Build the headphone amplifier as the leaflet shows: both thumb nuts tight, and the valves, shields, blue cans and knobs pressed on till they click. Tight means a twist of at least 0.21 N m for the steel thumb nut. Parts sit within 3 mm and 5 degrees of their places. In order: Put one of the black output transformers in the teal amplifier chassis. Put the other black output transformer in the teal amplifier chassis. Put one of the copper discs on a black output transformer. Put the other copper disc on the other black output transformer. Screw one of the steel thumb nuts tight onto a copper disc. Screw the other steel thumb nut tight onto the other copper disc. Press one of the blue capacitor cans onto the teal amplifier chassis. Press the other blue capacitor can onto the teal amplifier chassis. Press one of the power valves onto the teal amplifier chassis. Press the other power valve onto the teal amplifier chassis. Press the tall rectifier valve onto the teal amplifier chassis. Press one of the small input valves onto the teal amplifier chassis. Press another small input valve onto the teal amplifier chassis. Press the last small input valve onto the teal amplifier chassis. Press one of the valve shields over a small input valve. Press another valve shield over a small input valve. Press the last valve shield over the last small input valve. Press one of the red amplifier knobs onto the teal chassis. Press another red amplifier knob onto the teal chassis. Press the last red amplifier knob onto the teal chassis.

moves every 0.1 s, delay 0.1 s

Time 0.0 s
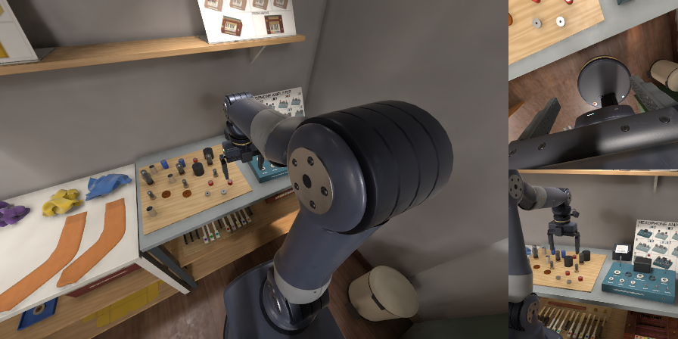C546 R492609351501600500593500537110e523527276

hold
B504498501
B513493504
B526486508
R501501503 B538480511
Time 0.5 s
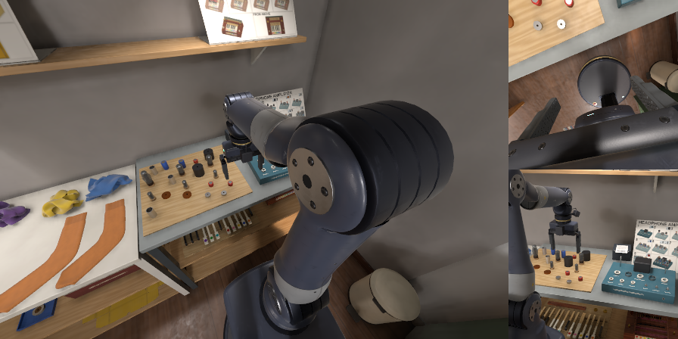C546 R492609351501600500593499537110e523527277

B546476514
B550474516
B551473516
B549474515
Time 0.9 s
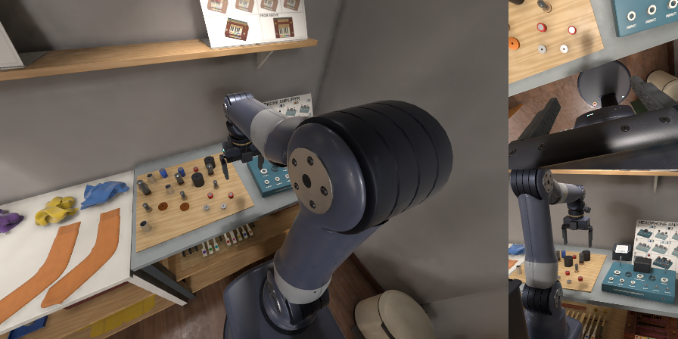C546 R492609351501600500593500537110e523527277

B543478513
B533483510
B521489506
hold
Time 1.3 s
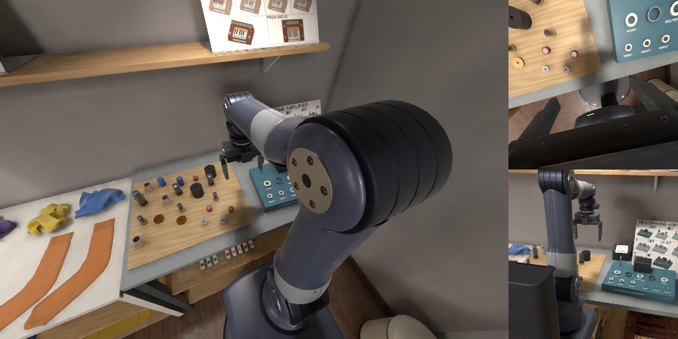C546 R492610351501600499593500537110e523527275

hold
R499500499500500500464 B500500500
R493505503500498500500
R486511507500495500500
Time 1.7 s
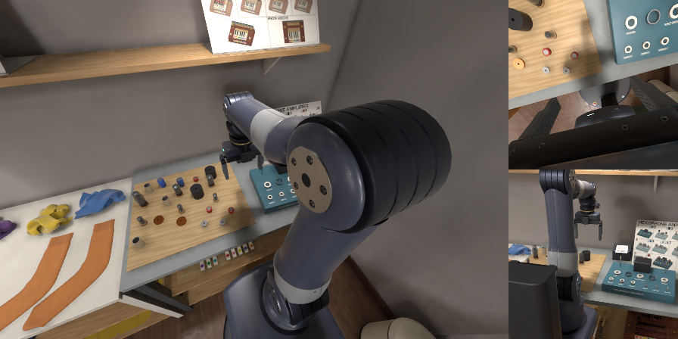C546 R492610352501600500593500537105e523527277

R477516510500491500500
R469521514500489500500
R464525516500487501500
R463527516500486501500
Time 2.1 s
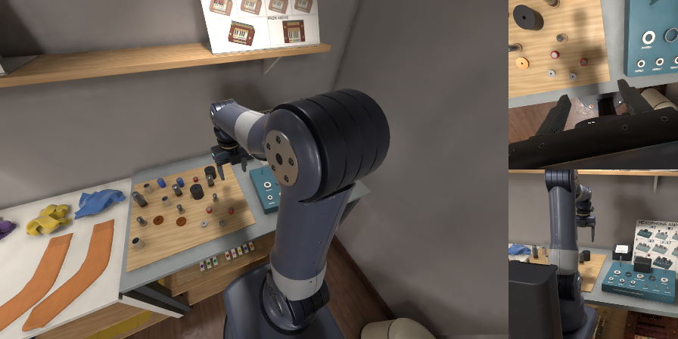C546 R478619357501600499585500552074e515529289

R462527516501486501500
R461527517501486501500
R462527517501487501500
R462527516500487501500
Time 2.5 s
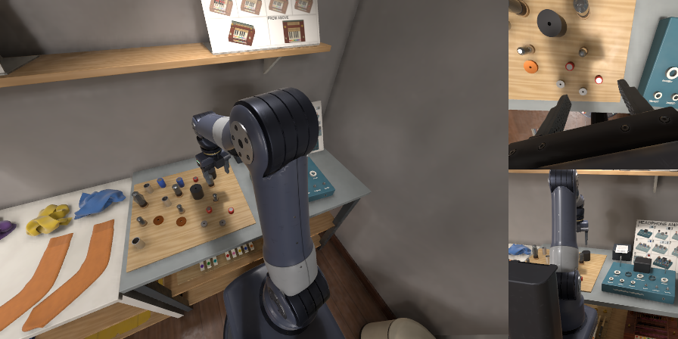C546 R464630364500600500574500567074e507533299

R462526516500486501500
R462526516501486500500
R463526516501486500500
R463526516500487501500
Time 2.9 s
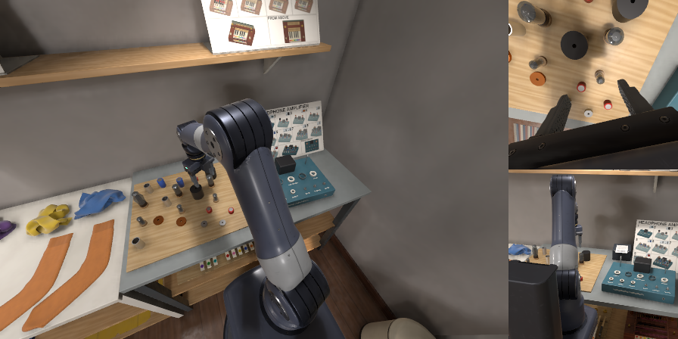C546 R445643372501600500556500583074e491545313

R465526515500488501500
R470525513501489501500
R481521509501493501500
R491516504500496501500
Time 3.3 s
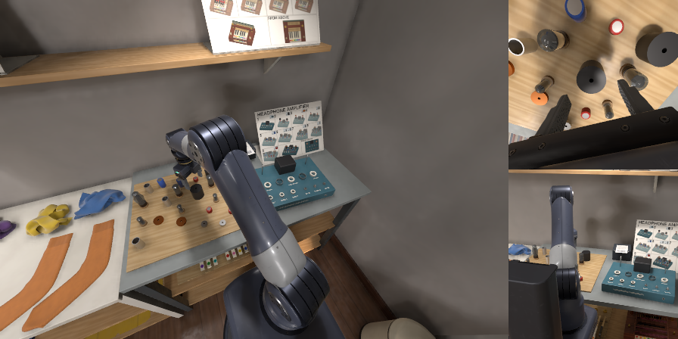C546 R432654377500600500543500590074e481556321

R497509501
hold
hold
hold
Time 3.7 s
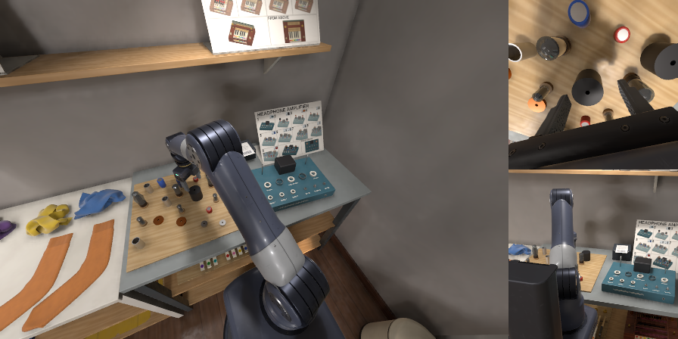C546 R431657378500600500541500591074e480558322

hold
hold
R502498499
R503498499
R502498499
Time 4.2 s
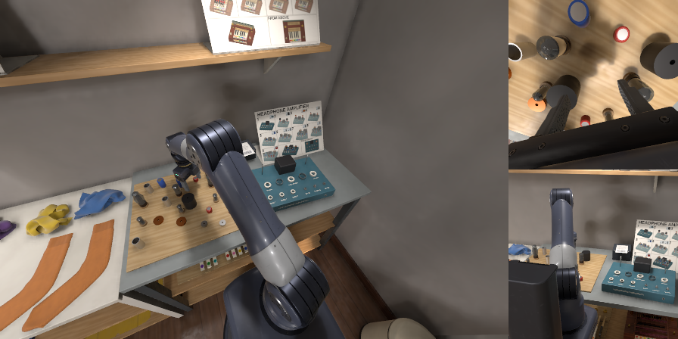C546 R431657378500600500541500591074e480557322

hold
hold
R500498494500497500500
R498497489500493500500
R495495482501488500500
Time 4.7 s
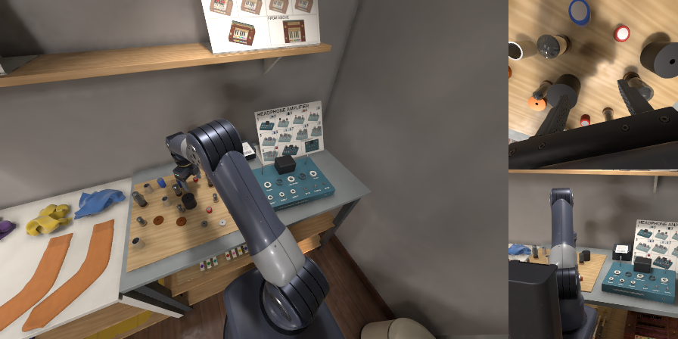C546 R431656376500600499538501592074e480556320

R494494477501485500500
R494494475500484500500
R494497477500485500500
R495503483500489500500
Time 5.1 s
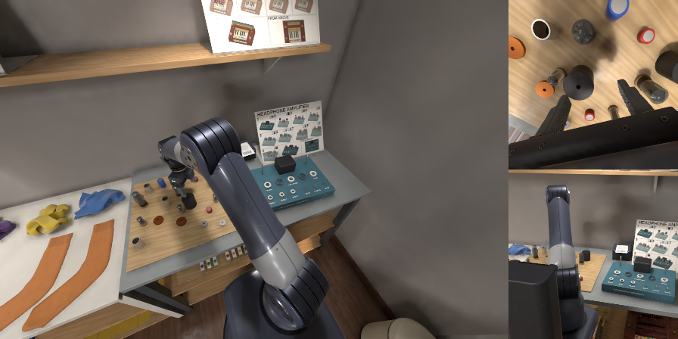C546 R428654367500600500517500599074e479552315

R497507489500493500500
R500505495
R501501498
hold
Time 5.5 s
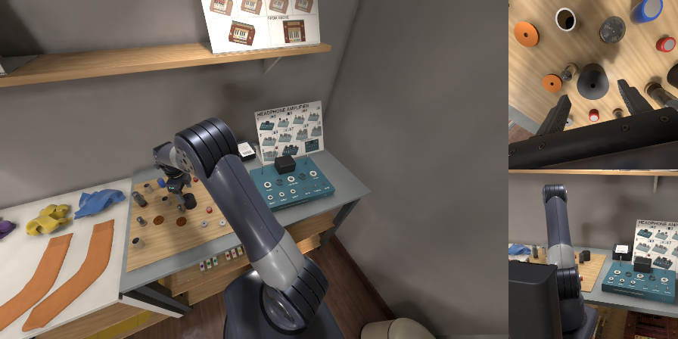C546 R426657363500600500508500600074e478552314

hold
R502507499
R502516499
R501523500
R501525500
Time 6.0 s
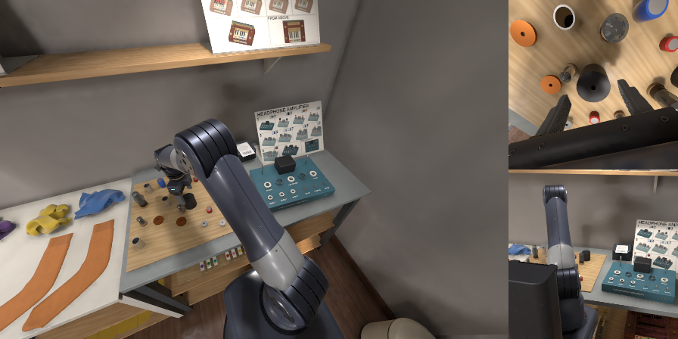C546 R426661363500600500508500600074e477555315

R502523499
R502517499
R501508499
R501501500
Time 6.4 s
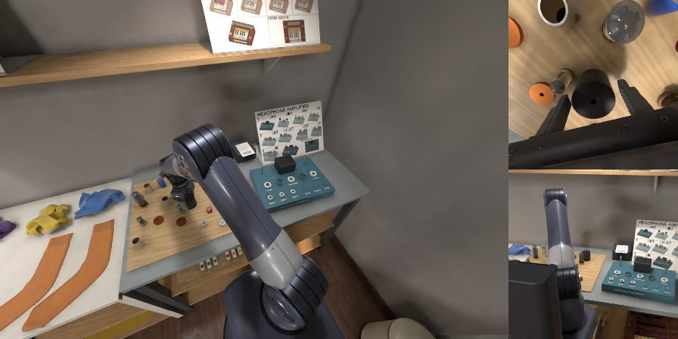C546 R427671363500600500508500600074e474558318

R501499500
R501499500500499500470
hold
hold
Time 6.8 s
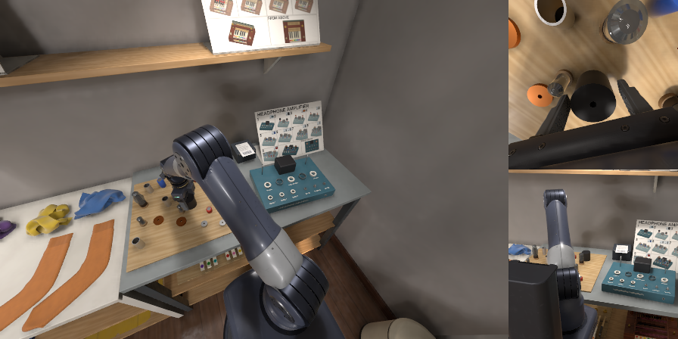C546 R426671363500600500508500600064e474558318

hold
hold
hold
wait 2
R501489499
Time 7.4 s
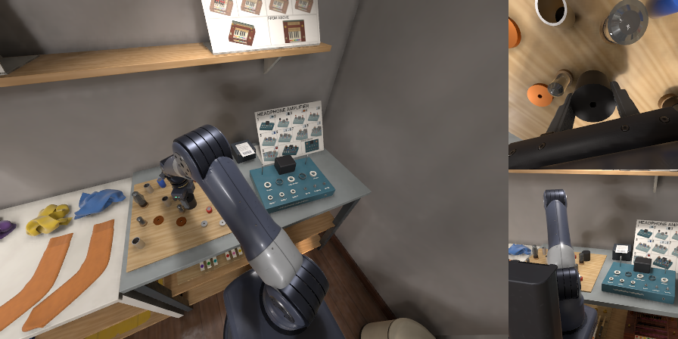C546 R426671363500600500508500600053e474559318

R503478500
R510464502500501501490
R519457505500502500500
R530459508500503500500
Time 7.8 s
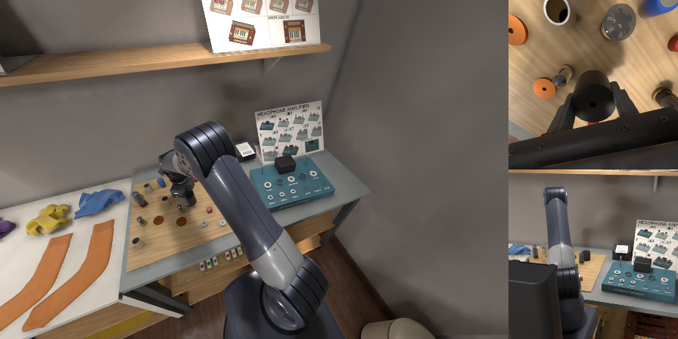C546 R429661363500600500509500600052e480552314

R540466511500504500500
R545474513500504500500
R548479513500504500500
R551483513500505500500
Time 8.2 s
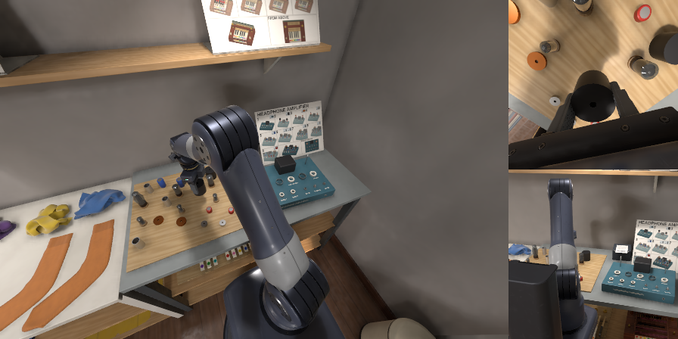C546 R446648368500600500514500599052e493543312

R551485514500505500500
R551488514500504500500
R552488514500504500500
R551488514500505499500
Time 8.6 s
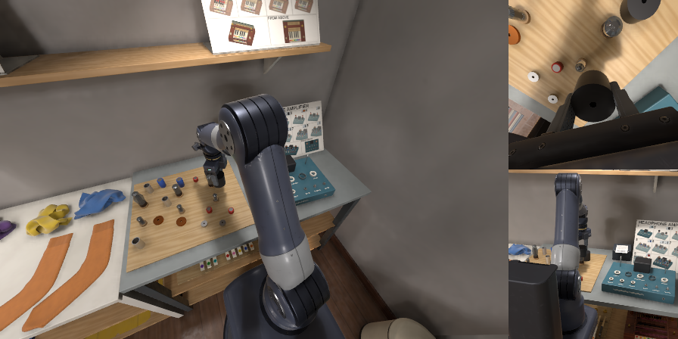C546 R468643374499600500521501598052e504539311

R551489514501505499500
R551489514501505500500
R551489514500505500500
R551489515500505500500
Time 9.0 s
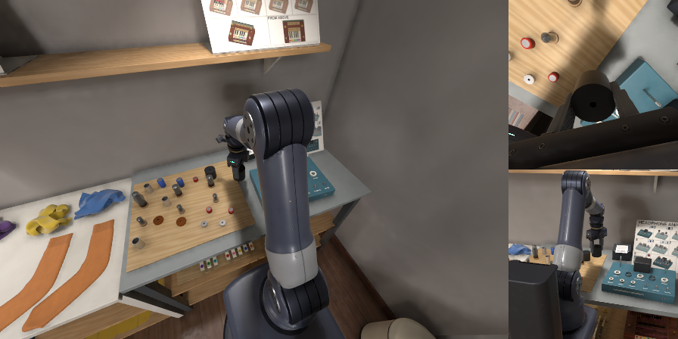C546 R490639381499600500528500596052e513537311

R550488516500504500500
R550488516500504499500
R550489516500505499500
R549489518501505500500
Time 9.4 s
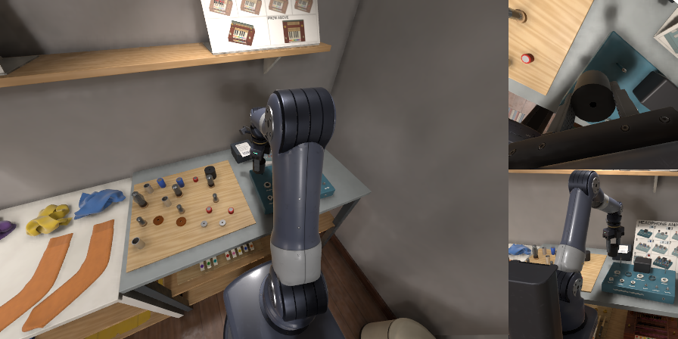C546 R509635387500600499534501594052e519537313

R549489519501505500500
R548489519500505499500
R548488520500504499500
R547489522500504500500
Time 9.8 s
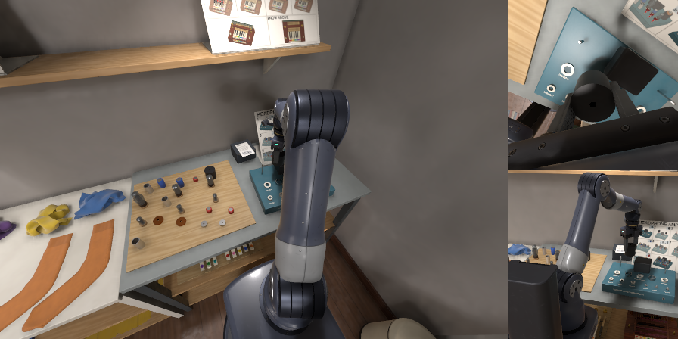C546 R533631396500600499542500591052e529541319

R547489523501505500500
R545489524501505500500
R544489525500505500500
R544494527500505499500
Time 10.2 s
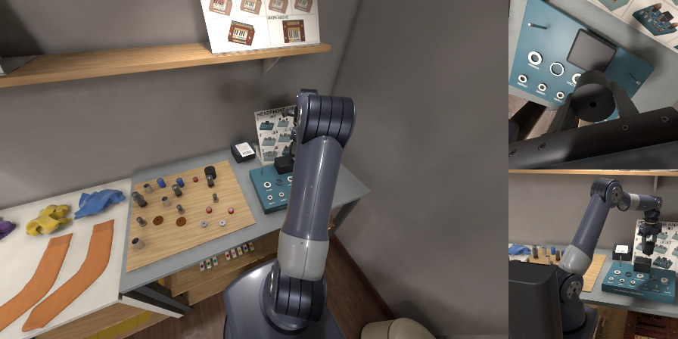C546 R554626407499600500548500588052e538548328

R542501526501504499500
R534512521501503500500
R524522515500503500500
R512524508
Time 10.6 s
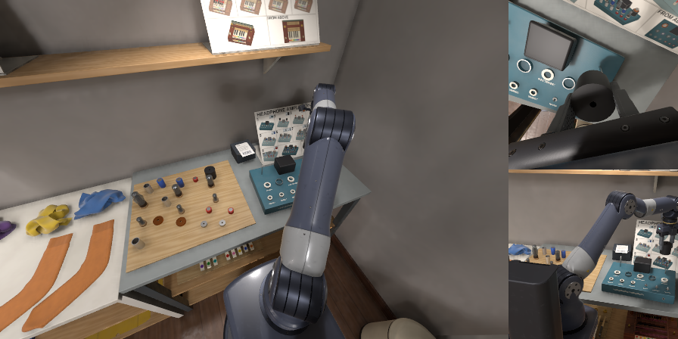C546 R570630417500600500553501585052e546561339

R504519502
R500509499
hold
hold
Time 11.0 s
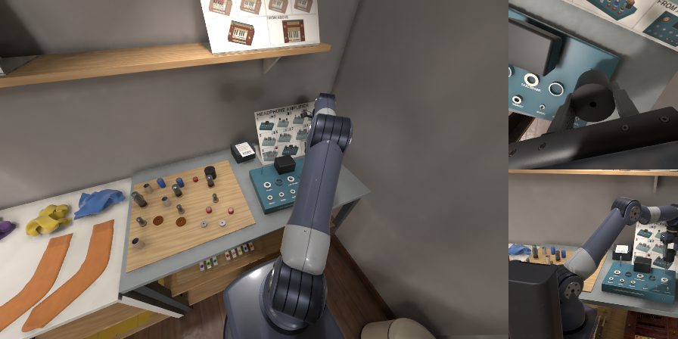C546 R572638419500600500554500584052e547563340

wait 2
R498497498
R497497498
R498497498
hold
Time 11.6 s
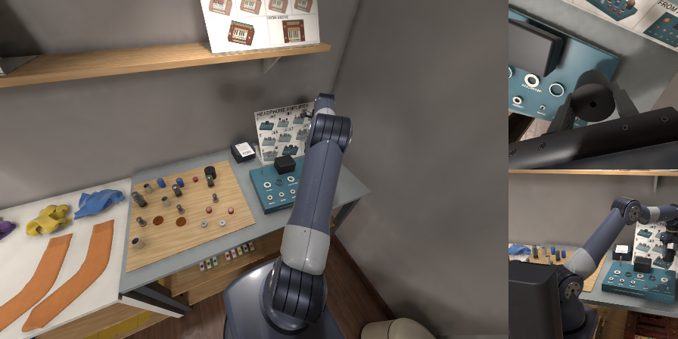C546 R572638419500600500554500584052e546563340

hold
R500498498
R498500498
R497502499
R497502499
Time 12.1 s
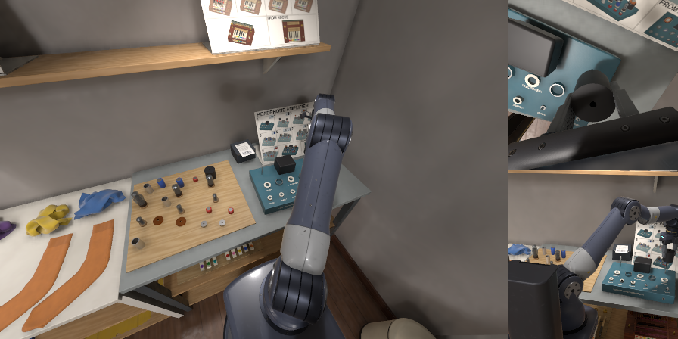C546 R571639419500600499554500584052e546563340

R498502499
R499502499
R499503498
R500503498
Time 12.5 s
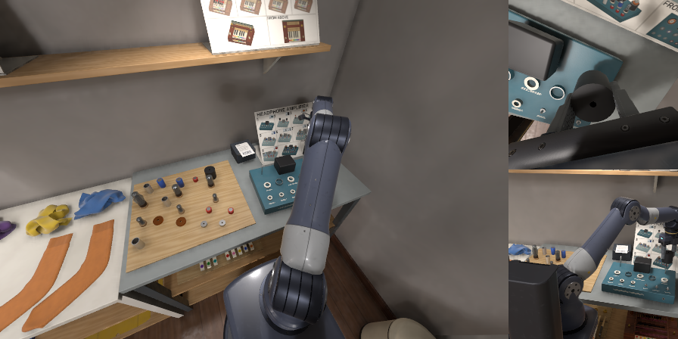C546 R571641419500600500554500584052e546563340

R500502499
R500502499
hold
hold
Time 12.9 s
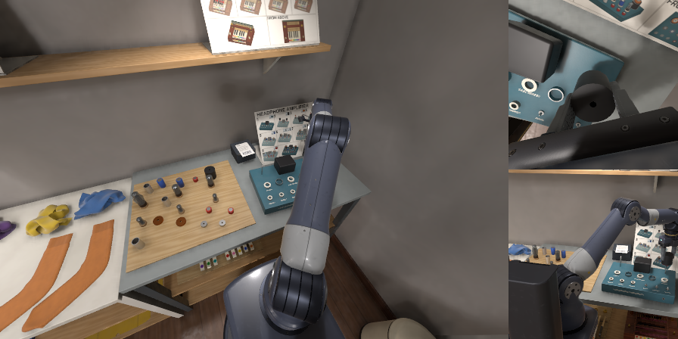C546 R571643419500600500554500584052e546564341

hold
R500504499
R500511499
R499516498
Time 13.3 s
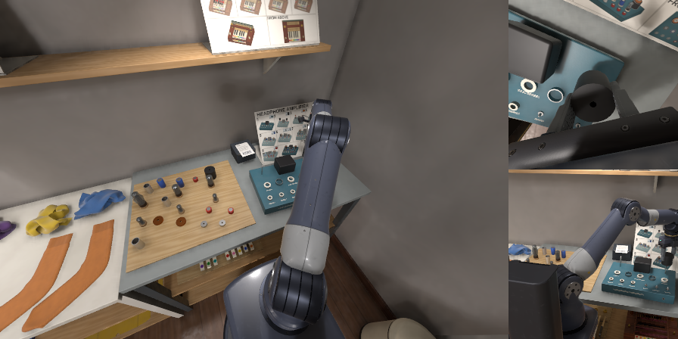C546 R571646419500600499554500584052e546565341

R499517498
R500518498
R500517499
R500513499
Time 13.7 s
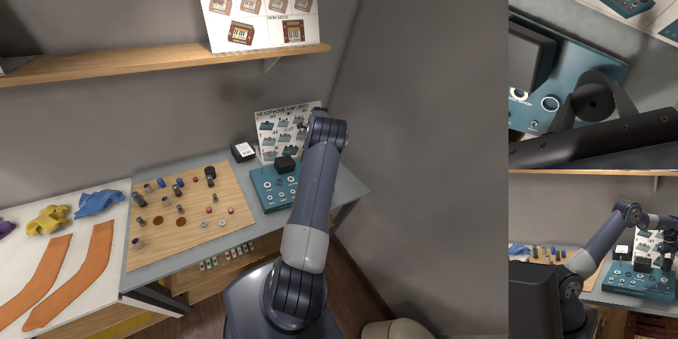C546 R570654419500600500554500584052e547567343

R500509499
R500505499
R500503498
R499500498
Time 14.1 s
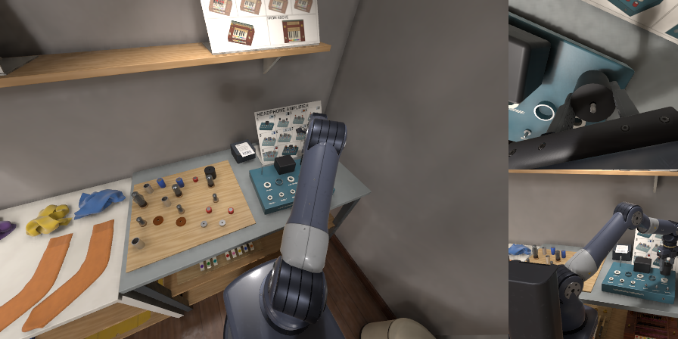C546 R571659419500600500554500584052e547569344

hold
hold
R500497499
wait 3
R500499499500500500515
hold
hold
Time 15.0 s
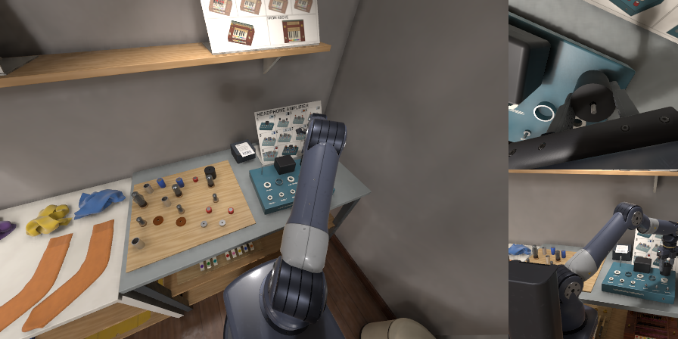C546 R570659419500600500554500584053e547569344

hold
R500496499
R500488499
R498477498501500500500
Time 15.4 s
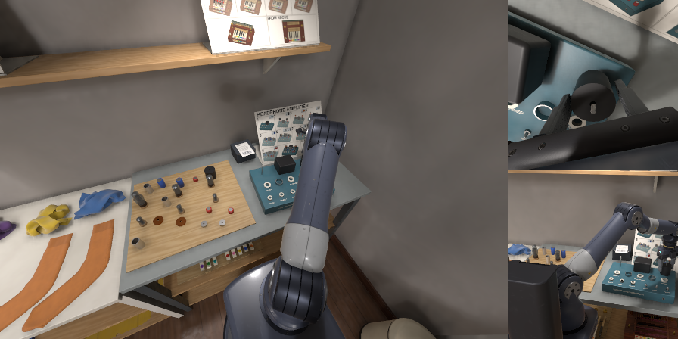C546 R571658419500600499554501584067e547568344

R495466498
R486461497500501500507
R471466497500502500500
R457476495500503500500
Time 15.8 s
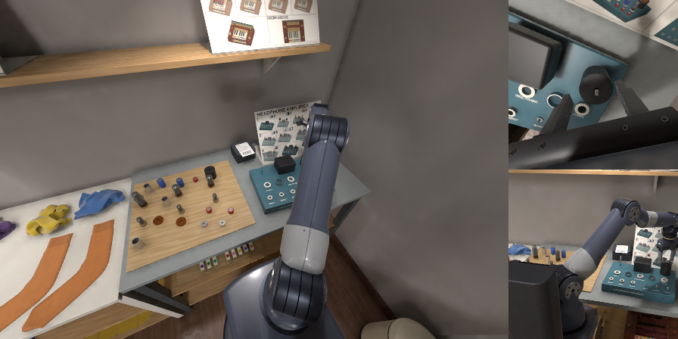C546 R566644419500600500555500584074e542561339

R450487494499504500500
R447495494499505500500
R447502494500504500500
R448505494500504500500
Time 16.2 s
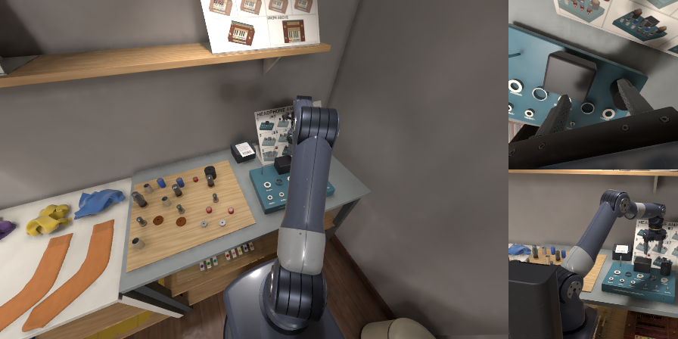C546 R547639417500600500560500580074e534556337

R447507494500504501500
R447507495500504501500
R448507494500504500500
R448508494500504500500
